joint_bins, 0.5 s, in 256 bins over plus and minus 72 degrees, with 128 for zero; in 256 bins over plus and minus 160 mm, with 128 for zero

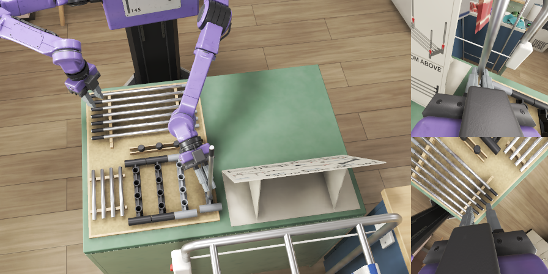R joints 128 70 65 121 -45 -98 32, 445 -247 176, 14 15 -98, 73 -69 0, 30. L joints 105 -14 27 49 -103 -49 124, 790 44 110, 91 19 -38, 21 -98 0, 11. Torso joints 674. Base. Camera 1274 -91 1357, -46 12 -88, 23 97 1

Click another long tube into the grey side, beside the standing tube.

128 128 128 128 128 128 128 82 129 128 128 130 128 128 129 64 128 128 128 128
